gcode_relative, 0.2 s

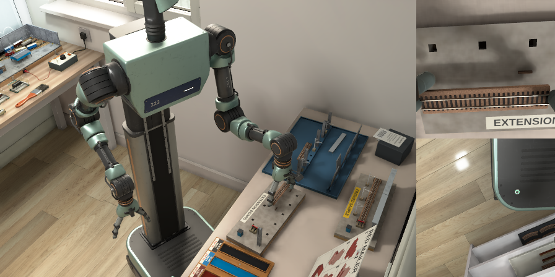R 99 -242 670, 0 0 -100, -1 100 0, 126, tips 0 -75 146, 12 74 147, -12 74 147. L 445 237 849, 2 1 -100, 22 -97 0, 112, tips 0 68 146, 12 -55 149, -12 -68 146. Base. Camera 1314 -651 2139, -64 42 -64, 58 82 -4

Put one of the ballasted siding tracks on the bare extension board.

T2 G91 G1 X0.5 Y-1.5 Z-10.1 A0.0 B0.0 C0.0 S97.3
T2 M100 (thumb) 0.0 2.1 -0.6
T2 M100 (index) 0.0 -1.0 -1.0
T2 M100 (middle) 0.0 -1.5 -1.0
